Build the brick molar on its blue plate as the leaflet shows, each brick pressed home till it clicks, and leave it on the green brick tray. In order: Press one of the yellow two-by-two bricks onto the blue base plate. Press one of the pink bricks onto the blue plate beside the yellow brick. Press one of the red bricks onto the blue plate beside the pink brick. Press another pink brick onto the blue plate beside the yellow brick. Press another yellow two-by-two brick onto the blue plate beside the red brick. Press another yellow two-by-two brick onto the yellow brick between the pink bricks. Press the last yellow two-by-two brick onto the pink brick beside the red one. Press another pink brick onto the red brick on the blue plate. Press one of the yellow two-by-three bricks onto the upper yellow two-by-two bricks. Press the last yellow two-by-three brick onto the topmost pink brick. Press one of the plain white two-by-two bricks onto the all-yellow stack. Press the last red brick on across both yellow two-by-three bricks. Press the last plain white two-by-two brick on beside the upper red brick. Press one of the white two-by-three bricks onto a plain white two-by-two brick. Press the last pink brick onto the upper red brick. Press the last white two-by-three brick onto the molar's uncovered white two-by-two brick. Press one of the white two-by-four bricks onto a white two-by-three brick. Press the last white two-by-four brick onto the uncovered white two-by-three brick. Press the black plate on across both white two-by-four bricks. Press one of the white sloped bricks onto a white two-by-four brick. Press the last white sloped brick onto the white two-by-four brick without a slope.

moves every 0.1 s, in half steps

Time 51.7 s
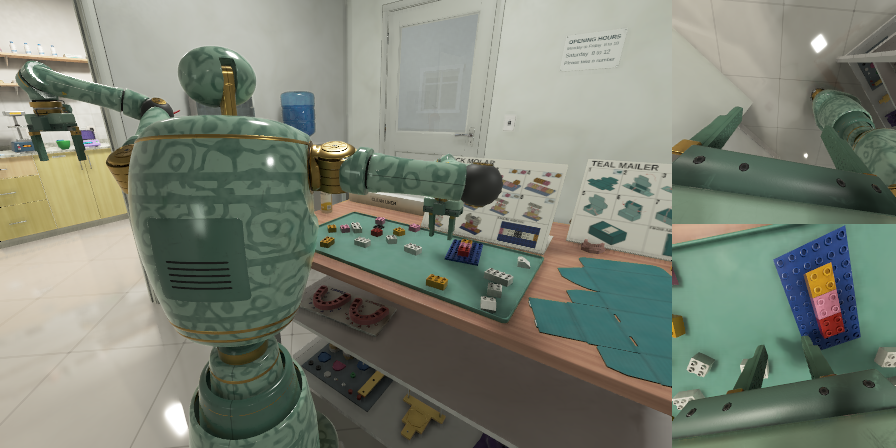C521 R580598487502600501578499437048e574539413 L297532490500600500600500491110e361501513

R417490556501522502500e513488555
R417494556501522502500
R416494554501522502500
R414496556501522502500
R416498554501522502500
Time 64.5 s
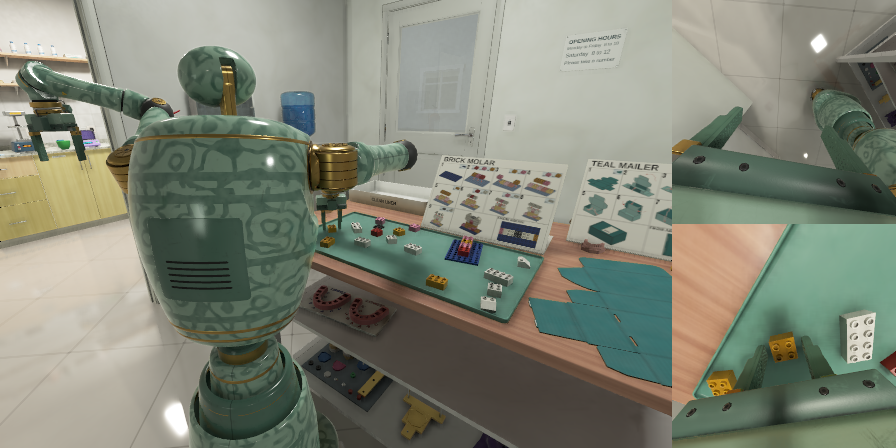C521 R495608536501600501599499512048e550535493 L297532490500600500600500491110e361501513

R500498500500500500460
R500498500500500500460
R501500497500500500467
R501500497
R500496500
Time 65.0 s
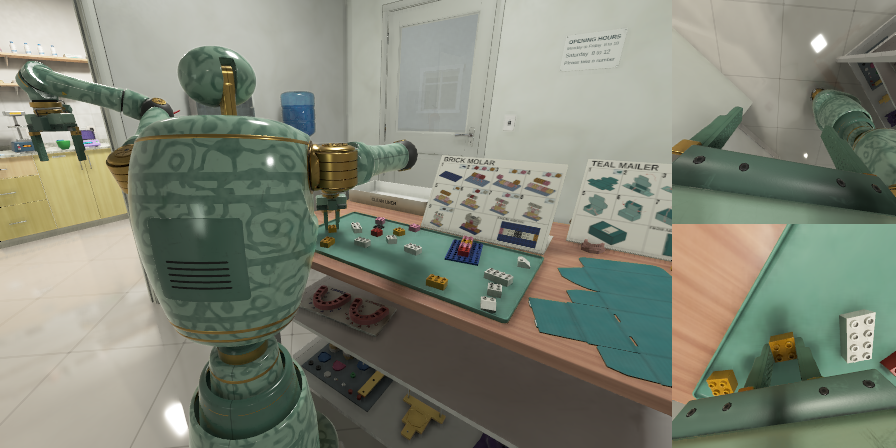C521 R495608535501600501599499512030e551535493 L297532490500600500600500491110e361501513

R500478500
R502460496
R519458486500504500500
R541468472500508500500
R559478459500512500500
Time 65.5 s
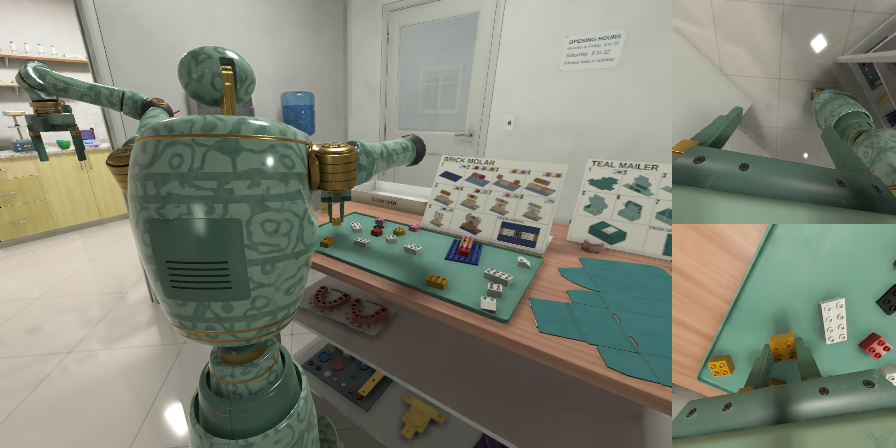C521 R501600531500600501600499508030e555530488 L297532490500600500600500491110e361501513

R573486450500514500500
R578488444498514501500
R582488442497514499500
R583486441499514498500
R582486442499514498500
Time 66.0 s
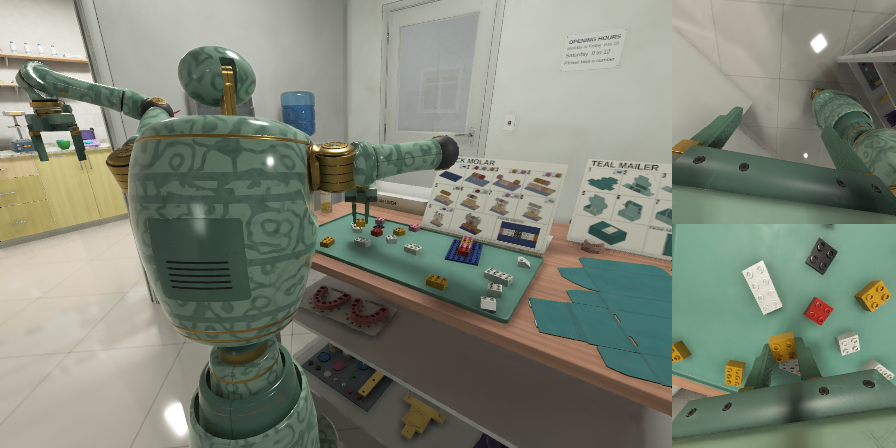C521 R523596516500600501600500494030e571530465 L297532490500600500600500491110e361501513

R583488441499514498500
R585492440499514498500
R585494443500514500500
R586494442500516500500
R583496441499514498500
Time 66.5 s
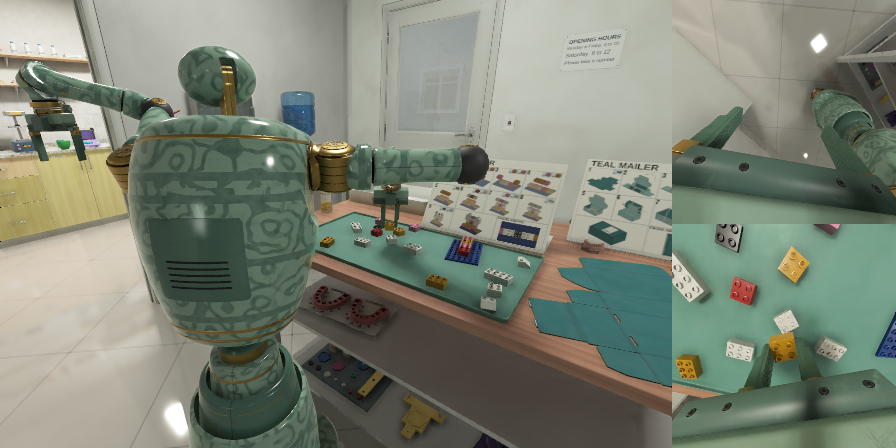C521 R546594500500600502598500480030e577533436 L298532490500600500600500491110e361501513

R583498441499514498500
R585500443497514499500e491518414
R586502442499514498500e487518419
R586504442499516498500e484516425
R583506441499514498500e481510439
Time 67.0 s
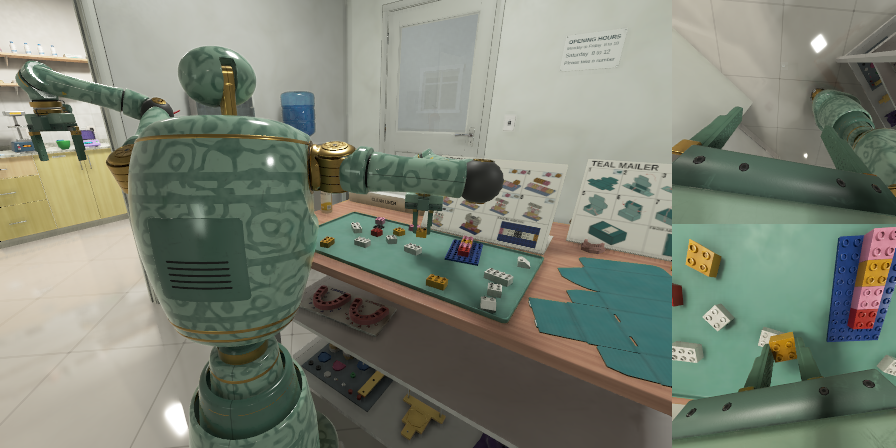C521 R567595485500600501595500468030e574537412 L298532490500600500600500491110e361501513

R586510442499514498500e480510442
R585512443500514500500
R578512447500514500500
R568510453499514498500
R552508466499514498500
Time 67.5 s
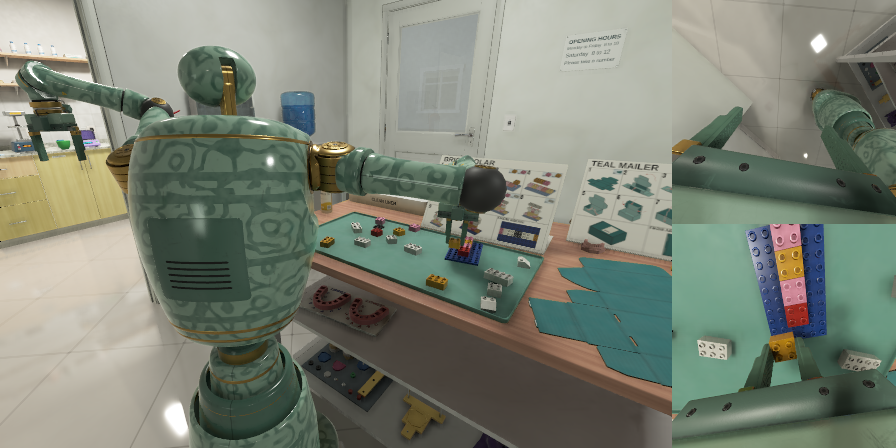C521 R589598470500600501590501456030e569538400 L298532490500600500600500491110e361501513

R536508475499510498500
R518510487
R504510495500502500500
R500506500
hold
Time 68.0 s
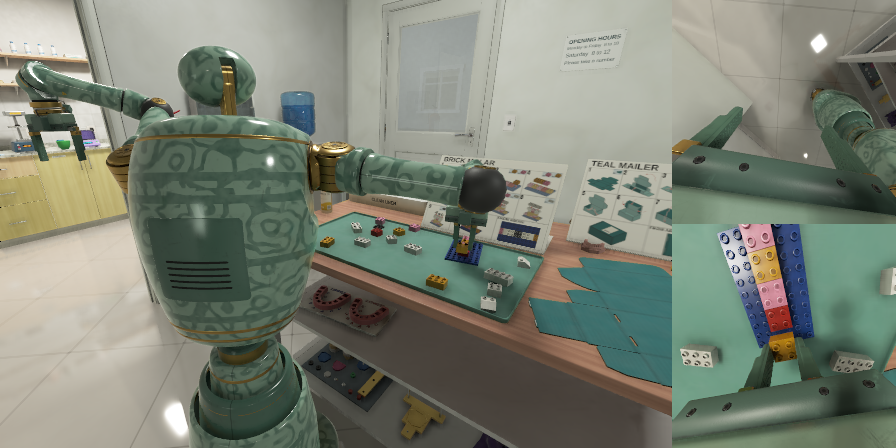C521 R594601467500600501587500451030e569538398 L297532490500600500600500491110e361501513

hold
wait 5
R500508500e498510497
R500516500
R503516501
R503514501
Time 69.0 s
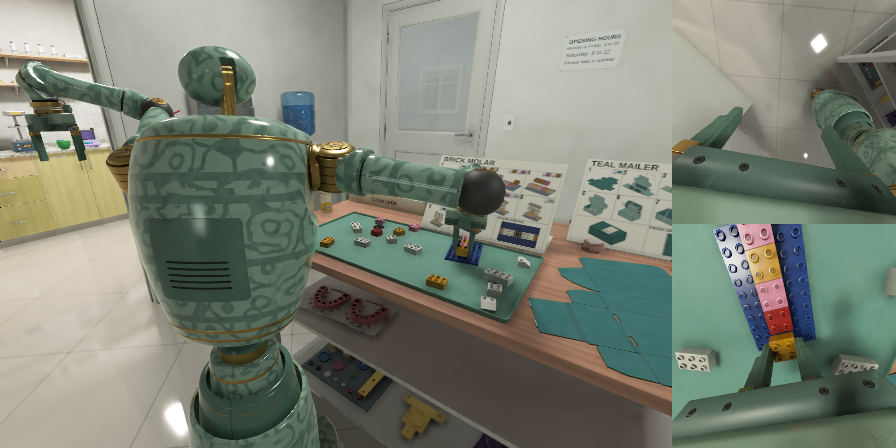C521 R594603467500600500587500451030e569540399 L298532490500600500600500491110e361501513

R501510502502500499500
R499510503
R500512500
R500512500
R500518500
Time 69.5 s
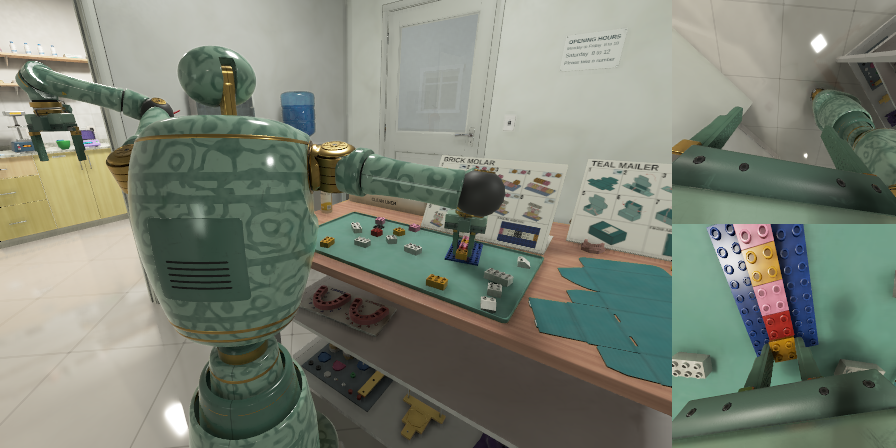C521 R594606468501600501587500451030e569540399 L297532490500600500600500491110e361501513

R500528500
hold
R501530497
hold
hold
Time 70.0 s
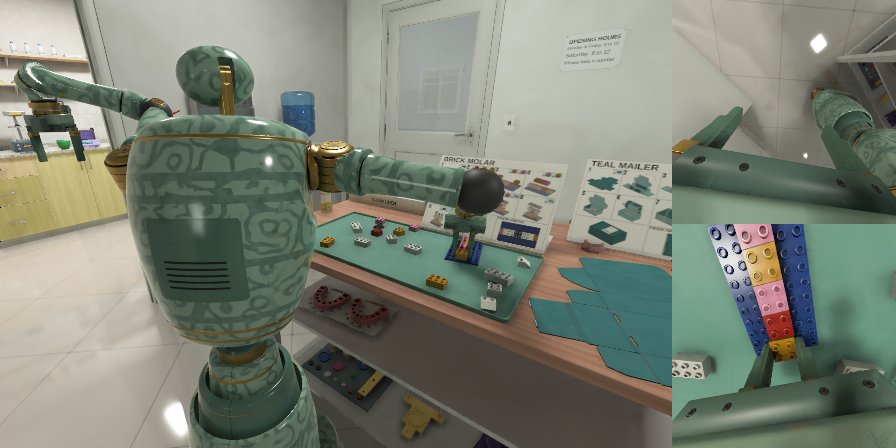C521 R594606468501600501587499451030e569540400 L297533490500600500600500491110e362501513

R499510498
R499496498e497506495
R499494498
R499496498
R499504498
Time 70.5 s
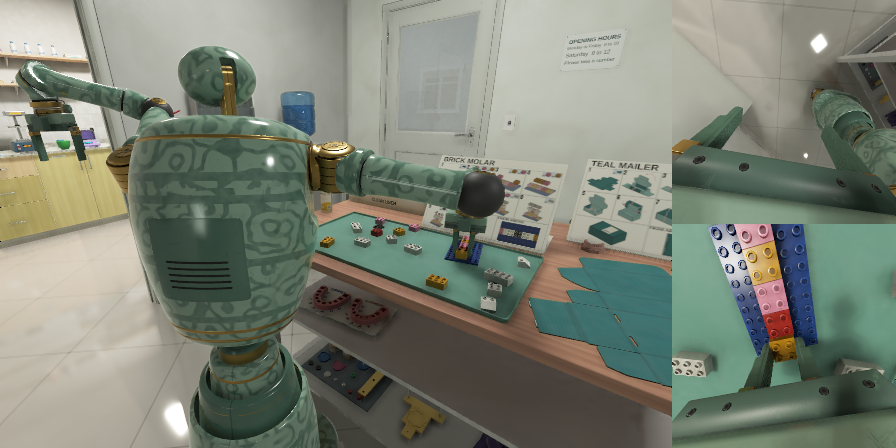C521 R594606468500600501587500451030e569541399 L297532490500600500600500491110e361501513

R500510500
R500518500
R502528499
R502530499
hold
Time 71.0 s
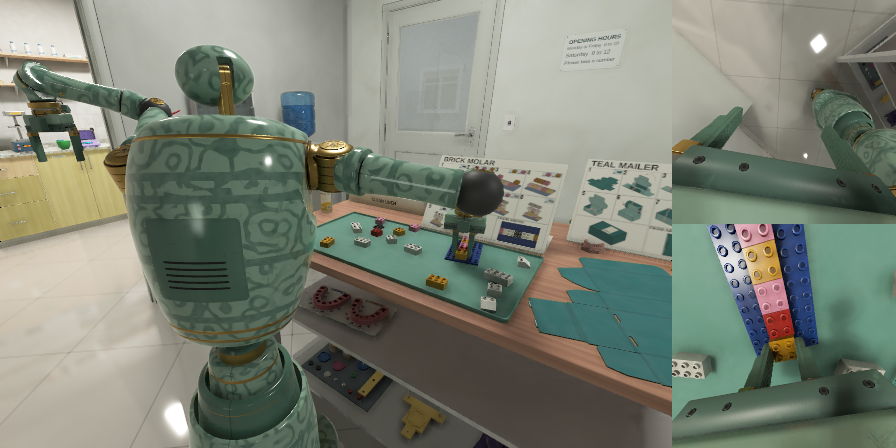C521 R594606468501600501587499451030e569540400 L297533490500600500600500491110e361501513

hold
hold
R502506499
R503486501
R501484502
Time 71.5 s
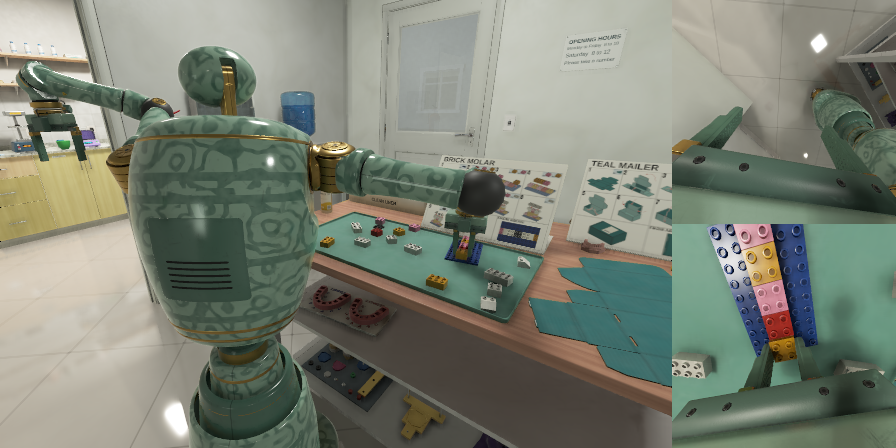C521 R594606468500600501587500451030e569540399 L298532490500600500600500491110e361501513

R497492499
hold
hold
hold
hold
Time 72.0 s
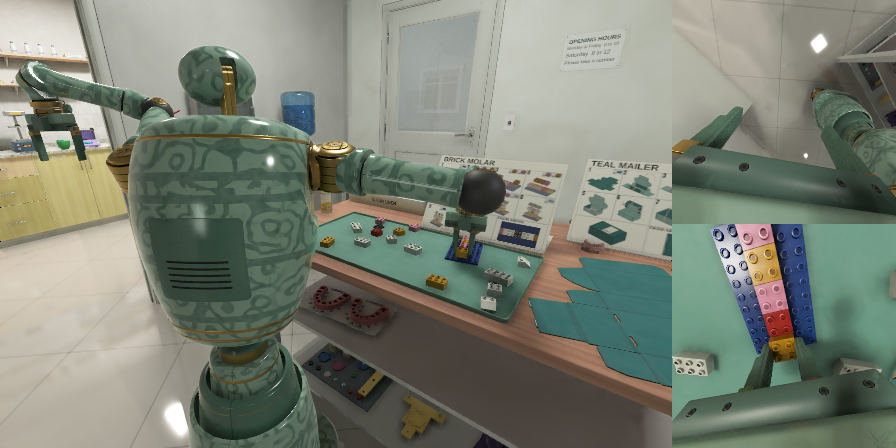C521 R594605468500600501587500451030e569540399 L298532490500600500600500491110e361501513

R500502500
R500508500
R500510500
R500510500
R500518500e499510498
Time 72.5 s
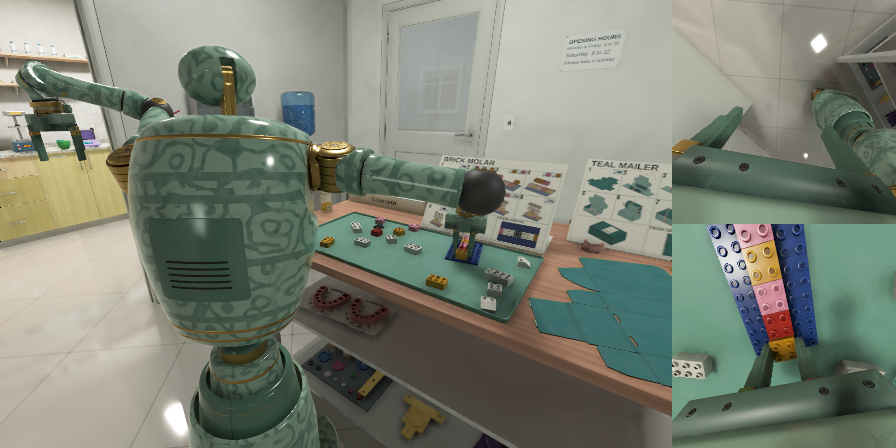C521 R594606468500600501587500451030e569540400 L297532490500600500600500491110e361501513

R501528497e499516503
R501530497e499510498
hold
hold
hold
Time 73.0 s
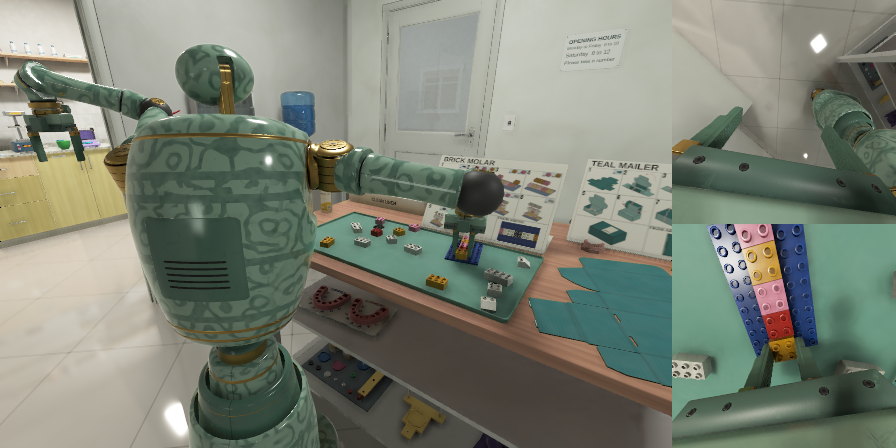C521 R594606468502600501587499451030e569541400 L297532490500600500600500491110e362501513

R502506499
R502486499
R500484500
hold
R500500500
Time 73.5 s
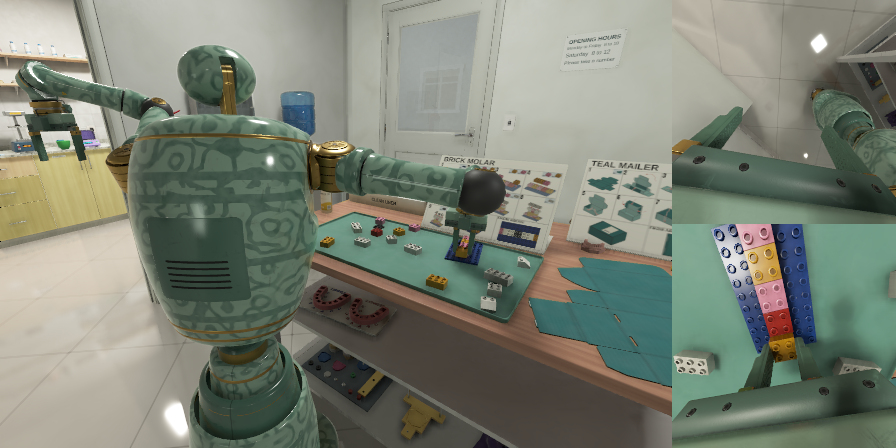C521 R594604468500600501587500451030e569540399 L297532490500600500600500491110e361501513

hold
hold
hold
R499502498
R500506500
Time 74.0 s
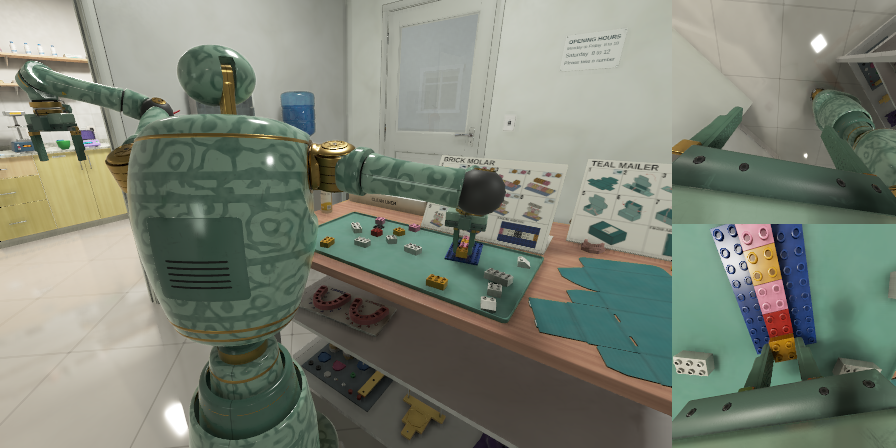C521 R594605468500600501587500451030e569540399 L297532490500600500600500491110e361501513

R500510500
R499512498
R499518498
R499524498e500514504
R499520498e500512504
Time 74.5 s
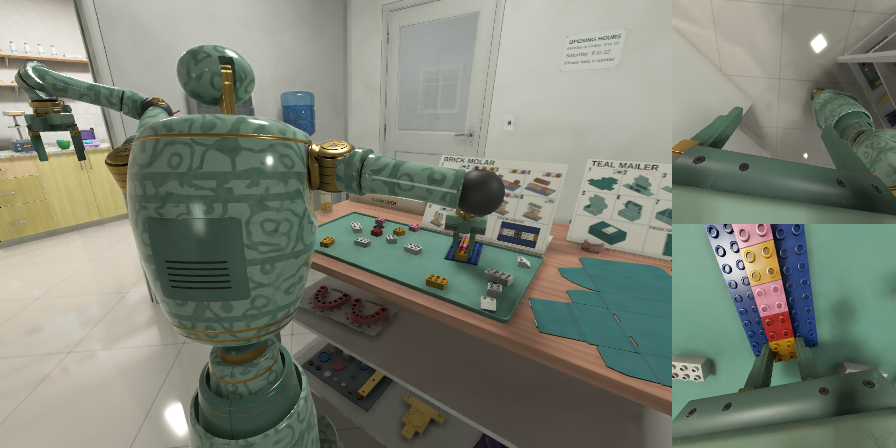C521 R594607468501600501587500451030e569541400 L297532490500600500600500491110e362501513

hold
hold
hold
R499510498
R499500498500500500518
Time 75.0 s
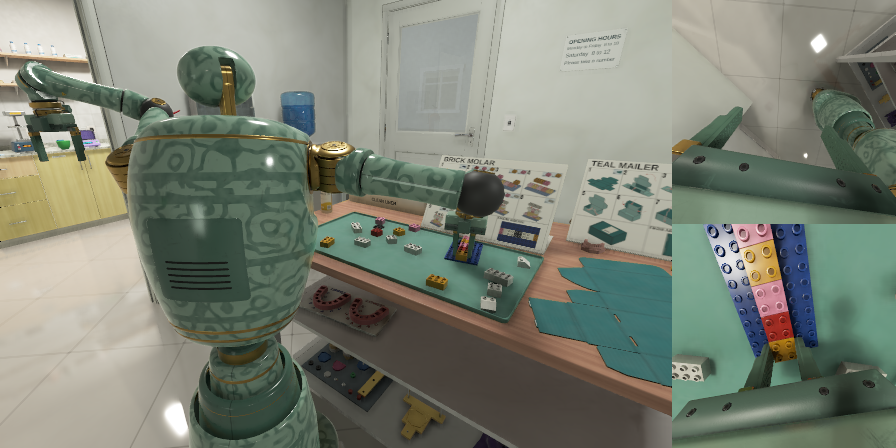C521 R594607468500600501587500451030e569541400 L297532490500600500600500491110e361501513

R497498499
hold
hold
R502496499
R502480499
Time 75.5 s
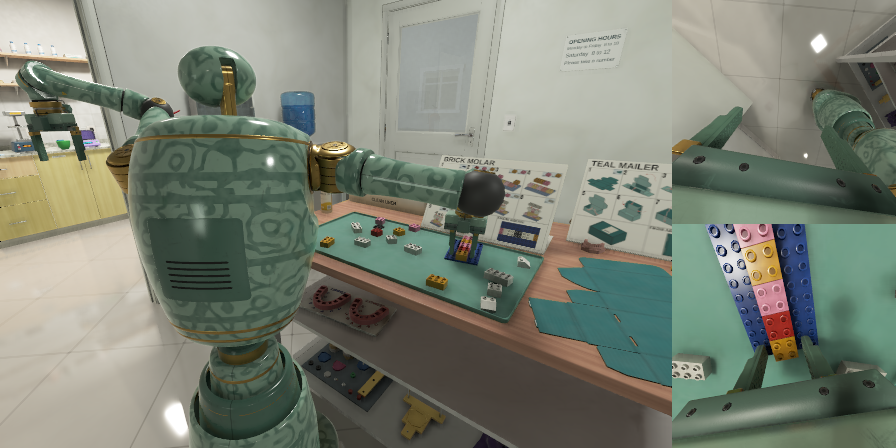C521 R594606468500600501587500451048e569541400 L298532490500600500600500491110e361501513

R497462502
R472466512500496500500
R447478524500492500500e502500503
R427484531500492500500e505506511
R416486536500490500500e509500522
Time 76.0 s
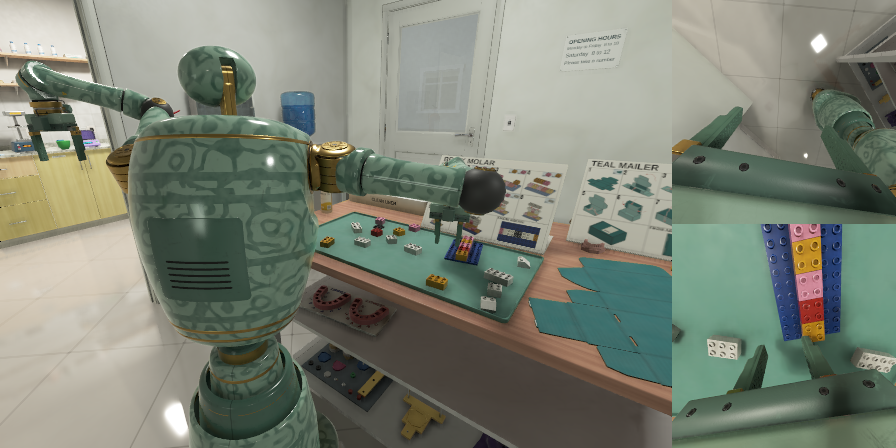C521 R581599474501600501590500456048e570539400 L297532490500600500600500491110e361501513

R411488539500490500500e513494529
R405488540498490501500e518496541
R403488541499488503500e519498549
R405490540501488502500e518492559
R402492542501490502500e519488568
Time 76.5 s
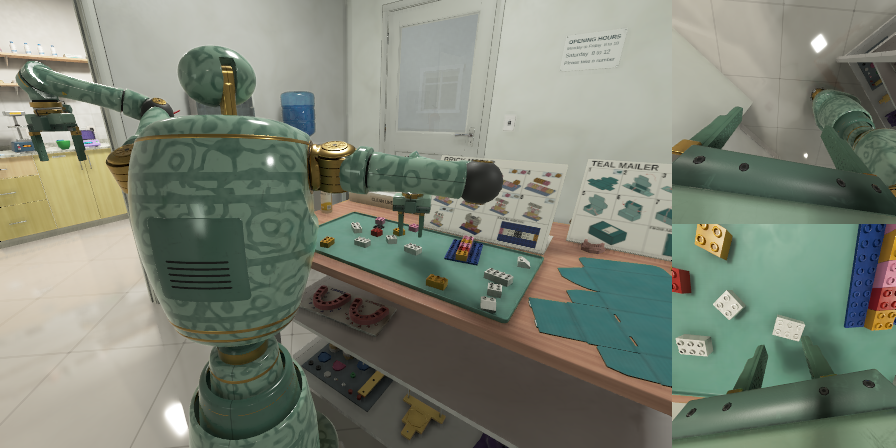C521 R555596485501600501594499466048e574538413 L298532490500600500600500491110e361501513

R403494541501490502500e517484581
R403496541501488502500
R404496543499488503500
R402498542499490503500
R402502542501490502500
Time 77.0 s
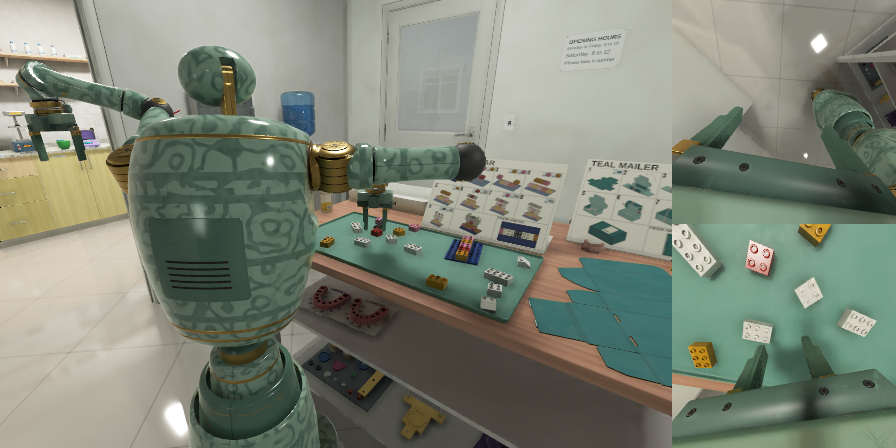C521 R531595495501600500597499475048e577532440 L298532490500600500600500491110e361501513

R406504542501488502500e479474617
R404504543501488502500
R404506543501490502500
R402510542501490502500
R403512544501490502500
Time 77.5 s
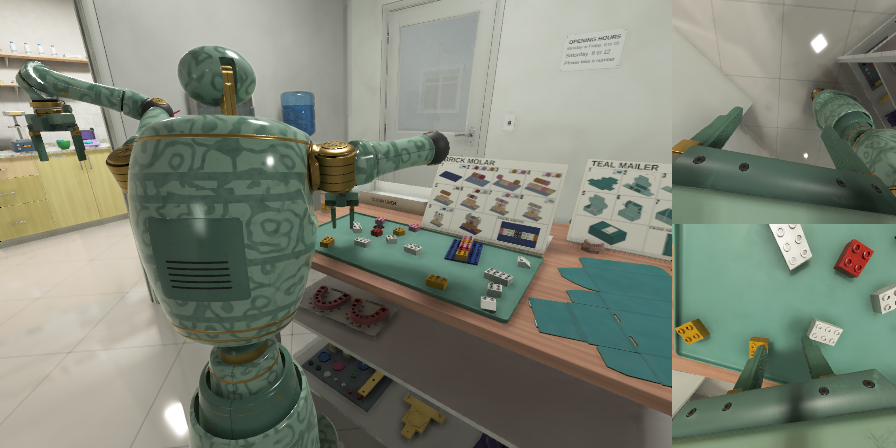C521 R502597508501600500599499486048e567527473 L297532490500600500600500491110e361501513

R404512543501488502500
R403514541501488502500
R403516541501490502500e419506581
R411516539501490502500
R422516534501490502500
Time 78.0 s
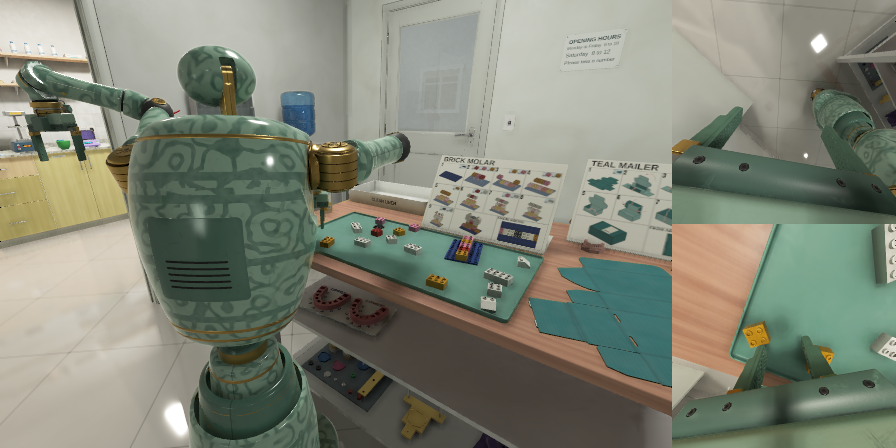C521 R477601519501600500600499496048e546529496 L297532490500600500600500491110e361501513

R441514527501490502500
R459510521501492502500
R480504510
hold
hold
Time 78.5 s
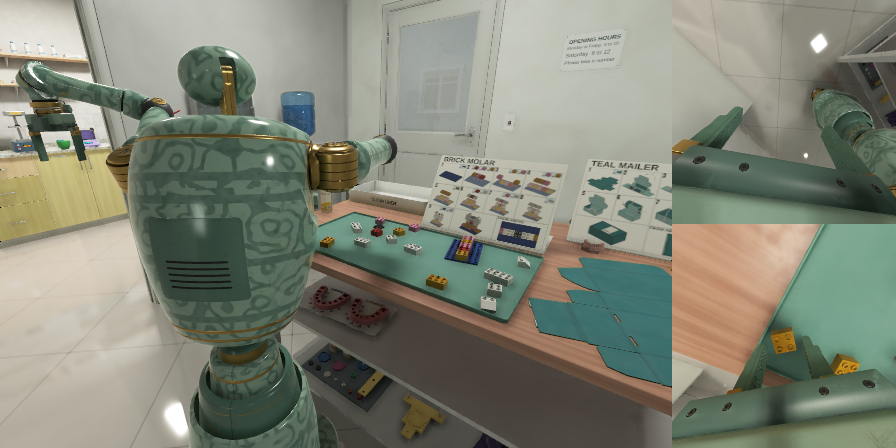C521 R469603522501600501600499501048e537531502 L297532490500600500600500491110e361501513

R500500500
hold
R500506500
R499516498
R499522498
R500520500
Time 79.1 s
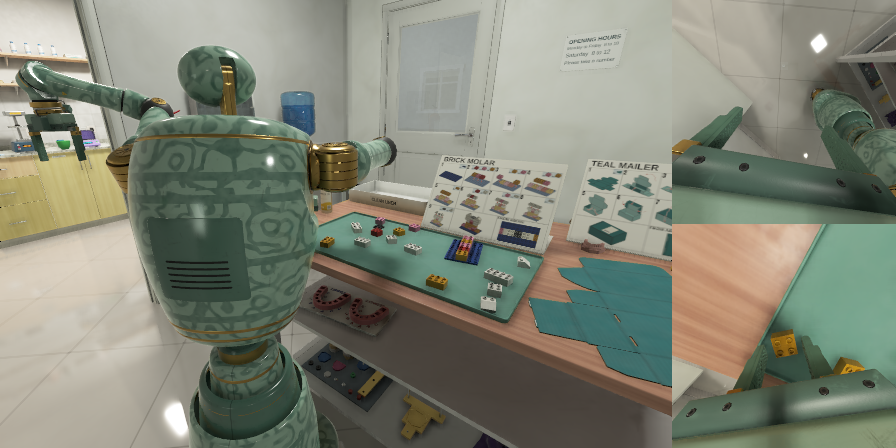C521 R469606522500600501600500501048e537533502 L297532490500600500600500491110e361501513

R502514499
hold
hold
R499498498500500500460
R499498498500500500460
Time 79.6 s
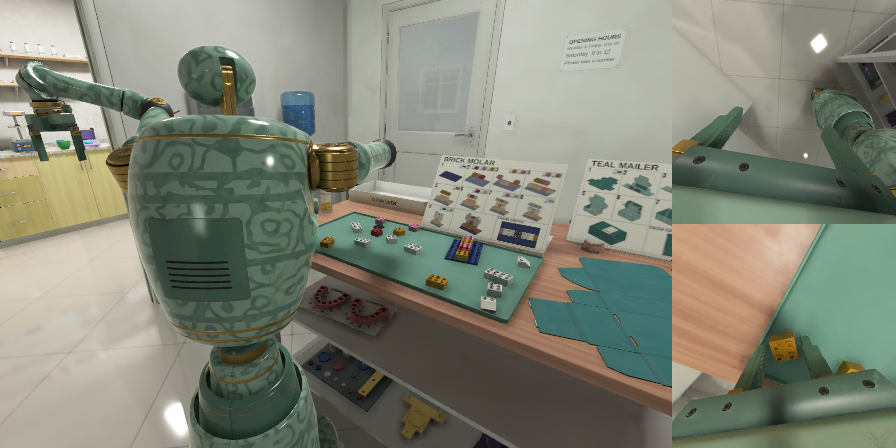C521 R469608522500600501600500501047e537534502 L297532490500600500600500491110e361501513

R500498500500500500467
hold
R500496500
R499478498
R503460498
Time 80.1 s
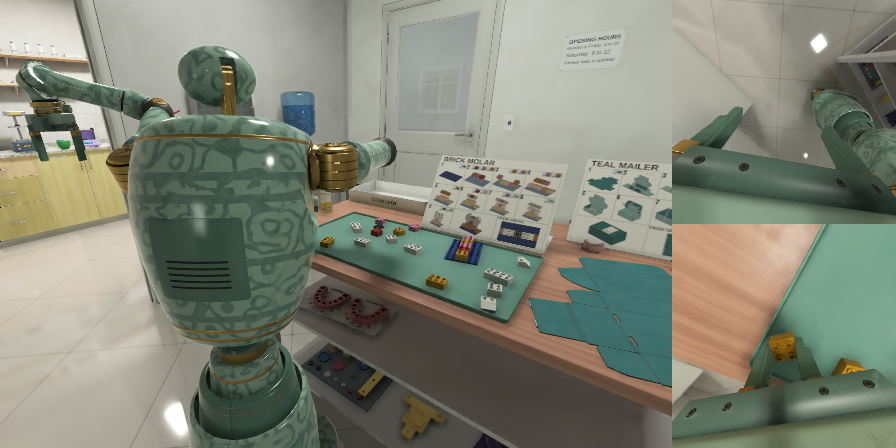C521 R469605522500600501600500501030e537533502 L297532490500600500600500491110e361501513

R525458494500504500500
R549464488500506500500
R574476480500508500500
R591484476499510498500
R601488473499512498500
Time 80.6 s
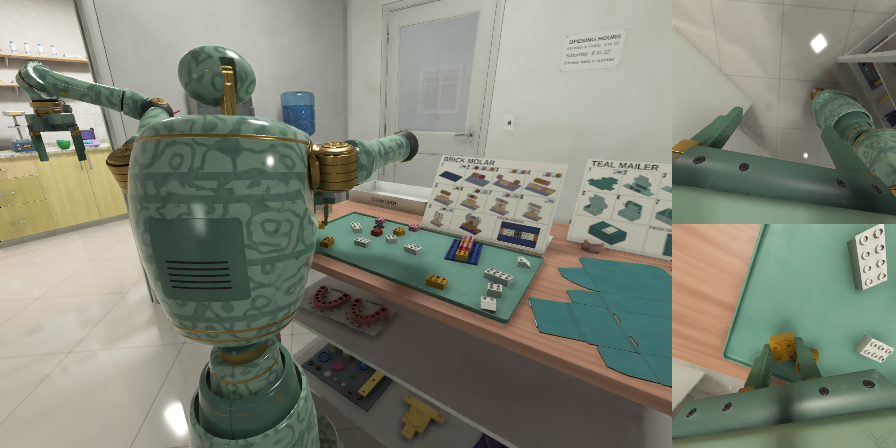C521 R487598518500600501600500493030e551528492 L297532490500600500600500491110e361501513

R605486472499512498500
R608486473499510498500
R605488475499510498500
R604488473500512500500
R605488472500510500500
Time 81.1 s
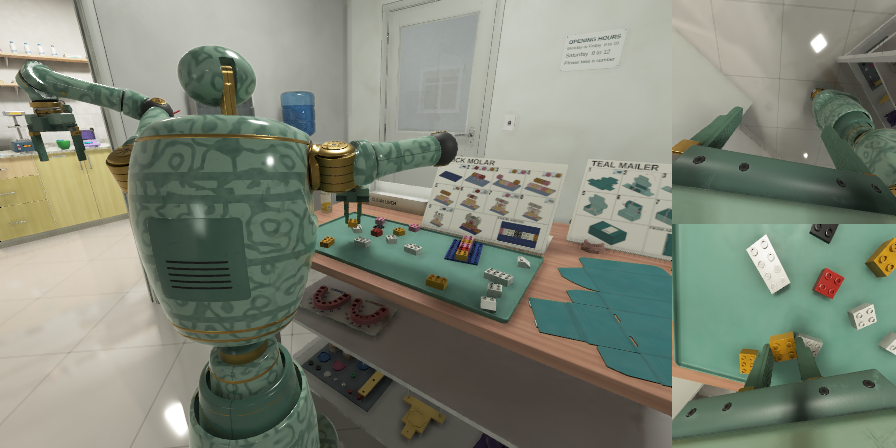C521 R516594511500600501598501483030e570527466 L297532490500600500600500491110e361501513

R606490474499510498500
R607492476499512498500
R606494474499512498500
R606498474499510498500
R609500475499510498500
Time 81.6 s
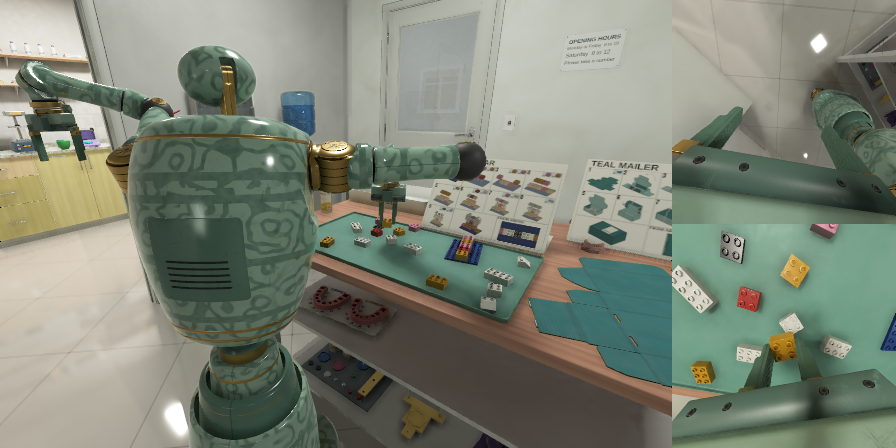C521 R546593504499600501596501473030e577531440 L297532490500600500600500491110e361501513

R609500475499512498500
R608502473501512497500
R608504473501510497500e494518449
R610506472499510498500e494518459
R609508475499512498500e495512473
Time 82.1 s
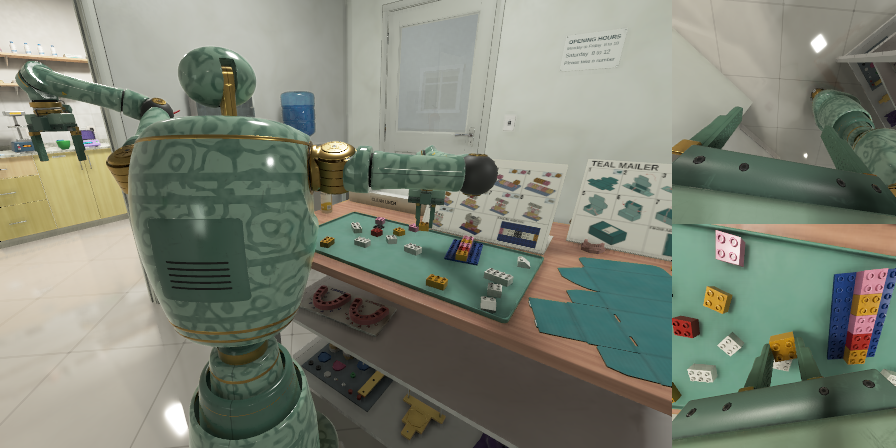C521 R572593497499600501593501464030e577536424 L297532490500600500600500491110e361501513

R607510476499512498500e497506480
R605512475499510498500e497504488
R600514475501510497500
R588512478501510497500
R568510484499510498500
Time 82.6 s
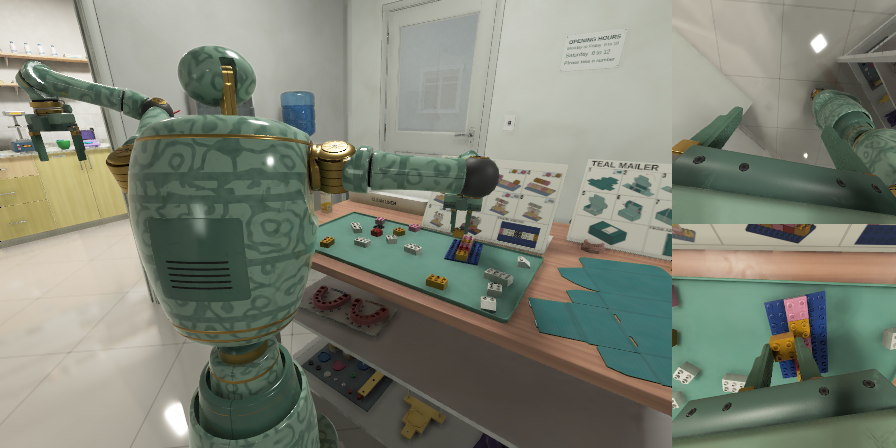C521 R601597490499600501588501453030e576537421 L298532490500600500600500491110e361501513

R546508490499508498500
R525510494
R508510497
R502506499
hold
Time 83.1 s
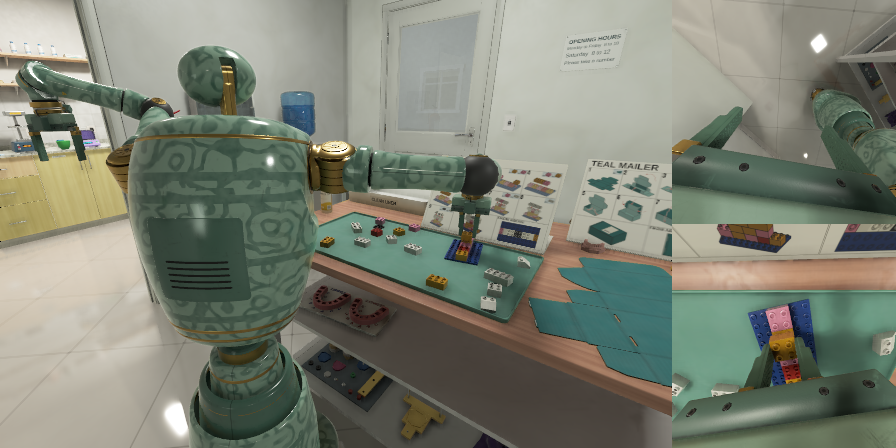C521 R606599489500600501587500451030e576536422 L297532490500600500600500491110e361501513

hold
hold
R500502500500502500500
R500504500
R500508500
R500510500
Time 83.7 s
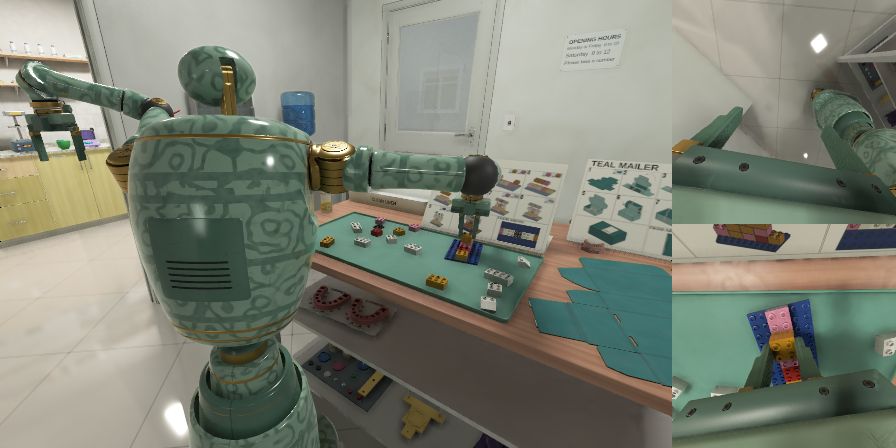C521 R606601489500600500587500450030e576536422 L297532490500600500600500491110e361501513

R500518500
R500528500
R499530498
hold
R501530497
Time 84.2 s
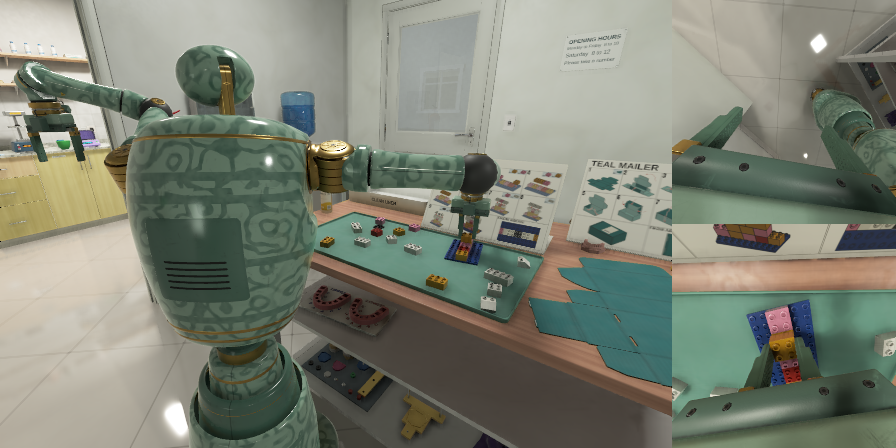C521 R606601489501600501587499450030e577536423 L297533490500600500600500491110e362501513

hold
R501526497
R500510500501500502500
R500494500
R500492500
R499496498
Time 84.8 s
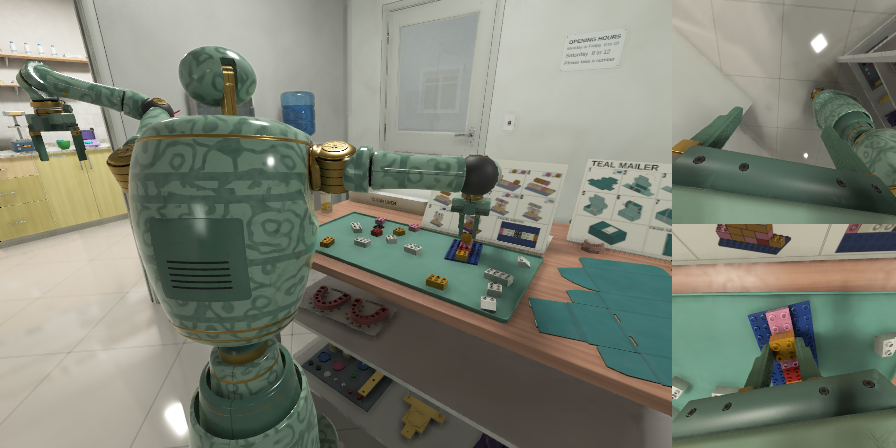C521 R606600489500600501587500451030e576536422 L298532490500600500600500491110e361501513

R499504498
R500510500
R500518500
R499526498
R501530497
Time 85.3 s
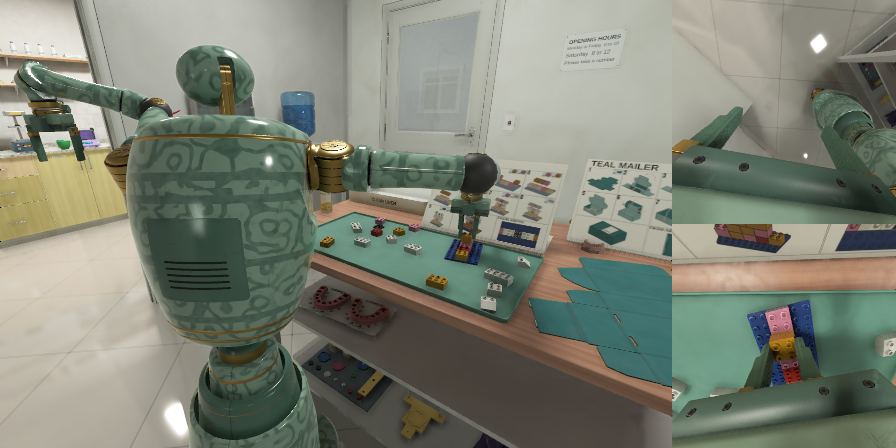C521 R606601489502600501587499450030e577536423 L297532490500600500600500491110e361501513

hold
hold
hold
R501506497e498510497
R501486497
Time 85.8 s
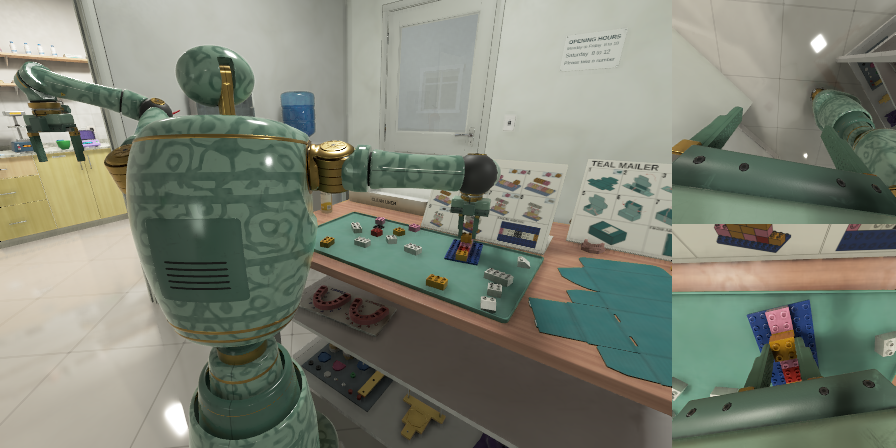C521 R606601489501600501587499451030e576537423 L297533490500600500600500491110e361501513

R500484500
hold
hold
R500502500
hold
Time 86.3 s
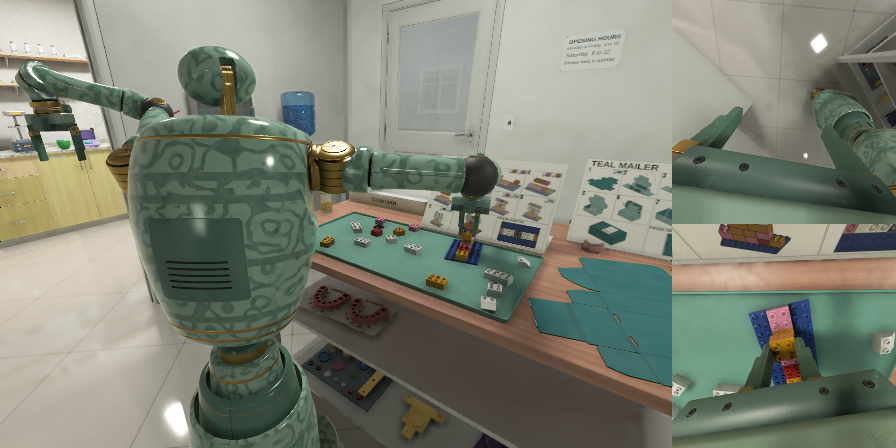C521 R606599489500600501587500450030e576537422 L297532490500600500600500491110e361501513

hold
R500502500
R502506499
R502510499
R500512500
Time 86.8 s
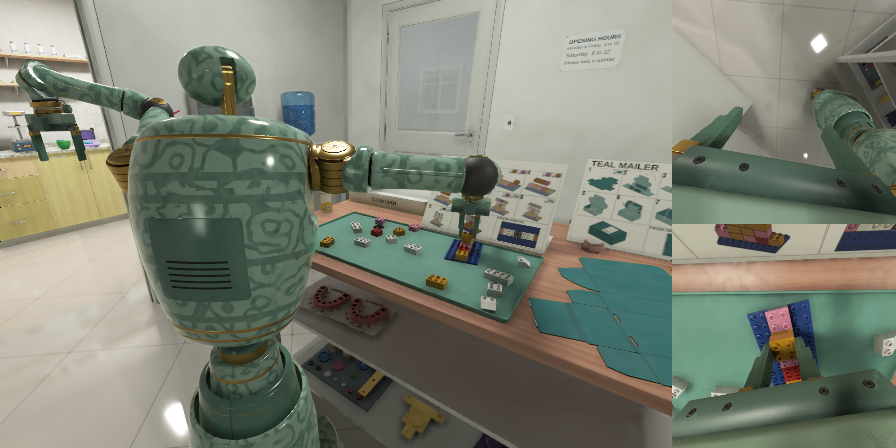C521 R606600489500600501587500450030e576537422 L298532490500600500600500491110e361501513

R500518500
R499524498
R499522498500500500500
hold
hold
R499510498
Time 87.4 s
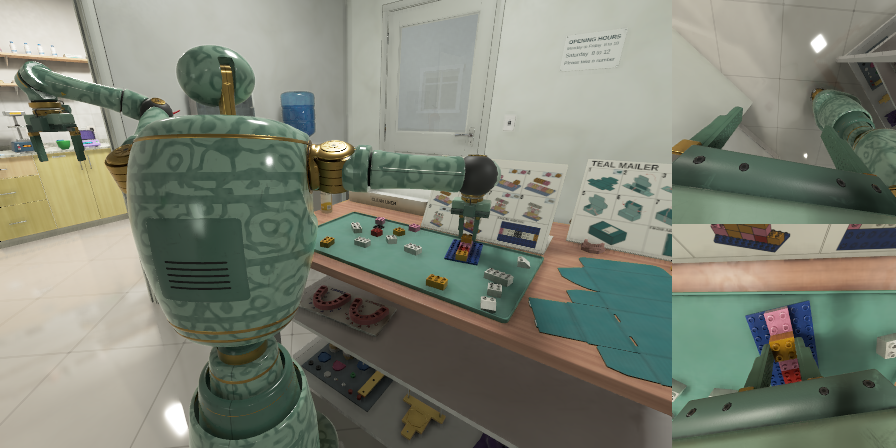C521 R606602489501600501587500451030e576537423 L297532490500600500600500491110e362501513

R499500498500500500518
R499498498
hold
hold
R500496500
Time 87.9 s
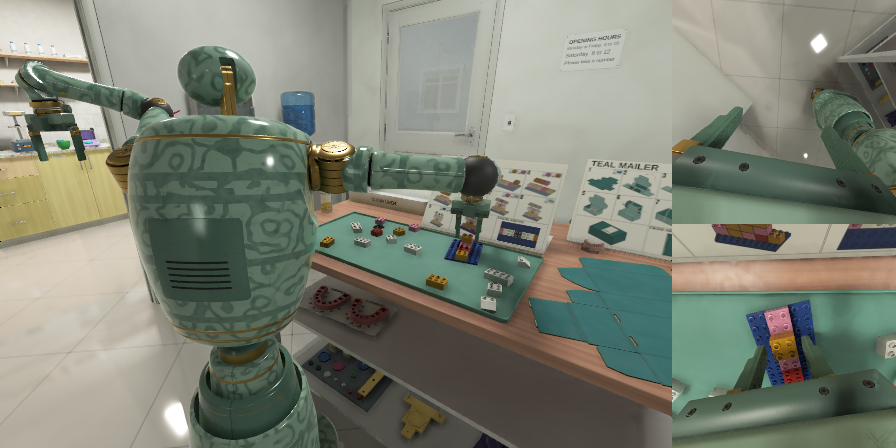C521 R606602489501600501587500451048e576537422 L297532490500600500600500491110e361501513

R500480500
R497464502500502500500
R478470514500506500500
R456484532500512500500
R440496544500518500500
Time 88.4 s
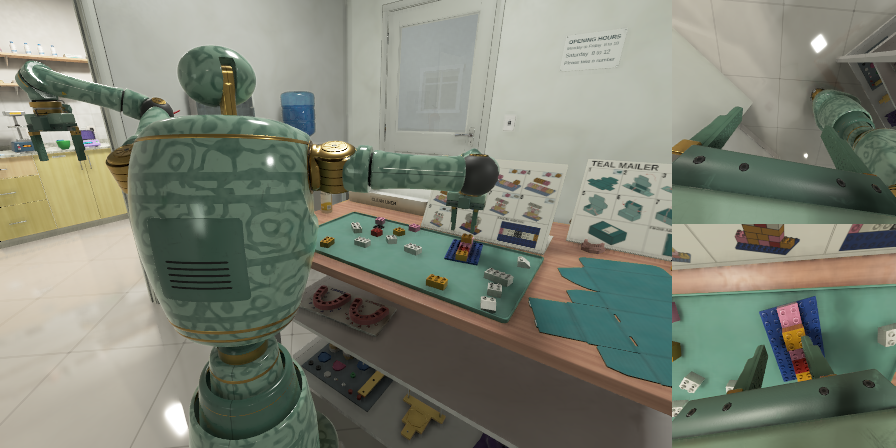C521 R602596491501600501585500448048e577536423 L297532490500600500600500491110e361501513

R431500548500520500500
R426502551500520500500
R424504552500520500500
R425508554501520502500
R425510554501522502500
